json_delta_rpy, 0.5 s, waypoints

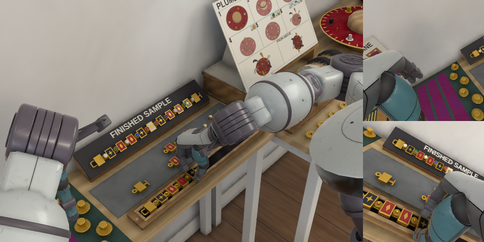R 648 -73 815, 1 9 -100, 100 -7 0, 14, tips 22 33 153, 23 81 155, 9 56 79. L 641 321 1079, 0 0 -100, -100 0 0, 119, tips 22 14 152, 30 -130 154, 6 -130 154. Base. Camera 72 514 1689, 55 -53 -64, -73 -69 -5

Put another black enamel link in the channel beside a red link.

{"right": {"position": {"x": 0.0, "y": 0.0, "z": -2.0}, "grip": 0.18, "thumb": {"thumb_x": -0.1, "thumb_y": -5.7, "thumb_z": 0.0}, "index": {"index_x": -1.0, "index_y": 8.7, "index_z": -1.2}, "middle": {"middle_x": 0.0, "middle_y": -0.8, "middle_z": 4.6}}, "left": {"position": {"x": 0.2, "y": -0.1, "z": 0.1}}, "base": {"forward": 0.0, "left": 0.1, "turn_left": 0.0}}
